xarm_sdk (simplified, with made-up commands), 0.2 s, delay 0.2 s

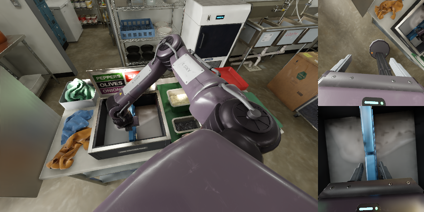R 473 -200 90, 28 -21 -94, -60 -80 0, 44. L 365 253 535, 0 0 -100, 0 -100 0, 110. Base. Head -47 52. Camera 107 -54 730, 42 -45 -79, -73 -68 0
right.set_servo_cartesian([472.8, -200.1, 89.8, 179.8, -20.2, -36.8])
right.set_gripper_position(339)
left.set_servo_cartesian([365.5, 253.3, 534.7, 179.9, 0.1, 0.0])
left.set_gripper_position(850)
base.move(0.0, 0.0, 0.0)
head.move(-46.9, 51.6)

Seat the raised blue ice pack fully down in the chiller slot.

right.set_servo_cartesian([537.5, -250.1, 100.9, 179.6, -26.1, -36.8])
right.set_gripper_position(416)
left.set_servo_cartesian([365.4, 252.0, 535.0, 180.0, 0.1, 0.0])
base.move(-0.1, -0.2, 0.0)
